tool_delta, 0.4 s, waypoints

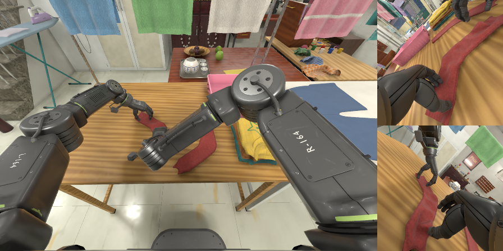R -117 473 336, -2 96 29, -7 -29 95, 44, tips 13 10 104, 17 67 105, 3 67 105, -11 68 102, -23 69 91. L -232 513 507, 0 100 0, -98 0 -18, 43, tips 13 -12 105, 18 -67 106, 3 -67 105, -11 -67 102, -23 -69 92. Base. Head 0 48. Camera 1307, 0 75 67, 100 0 0

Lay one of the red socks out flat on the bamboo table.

R452480457512507473499t500501500i500500500m500500500r500500500l500500500 L500500501500500500501t500500499i500500500m500500501r500500500l500500500 B500500500
